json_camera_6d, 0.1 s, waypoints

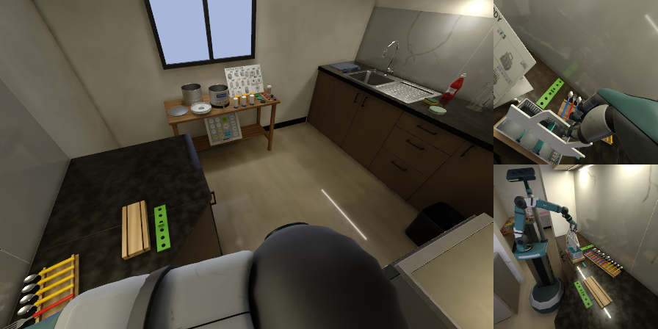R -344 400 286, 22 63 75, -93 37 -4, 0, tips 16 39 125, 24 52 125, 6 54 125. Base. Camera 820, 0 -72 -69
{"arm": {"position": [-0.344, 0.400, 0.286], "rotation": [0.301, 0.685, -0.663, -0.928, 0.371, -0.038], "gripper": 0.000, "thumb": [0.016, 0.039, 0.125], "index": [0.024, 0.052, 0.125], "middle": [0.006, 0.054, 0.125]}, "base": [0.000, 0.000, 0.000]}

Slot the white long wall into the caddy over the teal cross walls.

{"arm": {"position": [-0.336, 0.402, 0.287], "rotation": [0.288, 0.690, -0.664, -0.951, 0.287, -0.115], "gripper": 0.000, "thumb": [0.019, 0.059, 0.117], "index": [0.020, 0.038, 0.119], "middle": [0.006, 0.047, 0.122]}, "base": [-0.001, 0.000, 0.000]}
